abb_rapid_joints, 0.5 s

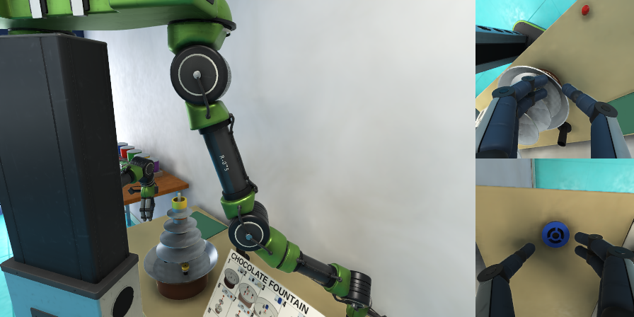R joints 75 12 53 44 -47 103, 248 -642 59, 0 0 -100, -91 40 0, 60, tips 0 -39 145, 12 38 146, -12 38 147. L joints -5 -11 111 -8 -77 -158, 405 192 239, -23 -10 -97, 93 28 -25, 21, tips 0 20 145, 12 -19 146, -12 -18 146. Torso joints 800. Base. Camera -474 -473 810, 92 28 -28, 29 -96 2
T_ROB_R: MoveAbsJ [75.4,11.6,53.2,44.0,-46.7,102.5], vmax, fine, tool0;
T_ROB_R: g_MoveTo 60.0;
T_ROB_R: Set_thumb [0.0,-39.0,145.4];
T_ROB_R: Set_index [11.5,37.8,146.3];
T_ROB_R: Set_middle [-11.5,38.4,146.8];
T_ROB_L: MoveAbsJ [-4.6,-10.6,111.5,-7.9,-76.6,-157.6], vmax, fine, tool0;
T_ROB_L: g_MoveTo 20.9;
T_ROB_L: Set_thumb [0.0,19.5,145.3];
T_ROB_L: Set_index [11.5,-18.7,146.2];
T_ROB_L: Set_middle [-11.5,-18.2,146.0];
Set_torso [799.9];
Set_base [0.0,0.0,0.0];

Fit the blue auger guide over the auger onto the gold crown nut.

T_ROB_R: MoveAbsJ [75.7,17.5,37.3,51.9,-40.1,91.5], vmax, fine, tool0;
T_ROB_R: g_MoveTo 56.9;
T_ROB_R: Set_thumb [0.0,-37.0,145.3];
T_ROB_R: Set_index [11.5,35.9,146.9];
T_ROB_R: Set_middle [-11.5,36.4,146.8];
T_ROB_L: g_MoveTo 21.1;
T_ROB_L: Set_thumb [0.0,19.6,145.2];
T_ROB_L: Set_index [11.5,-18.6,146.3];
T_ROB_L: Set_middle [-11.5,-17.8,146.0];
Set_base [0.0,-0.1,0.0];
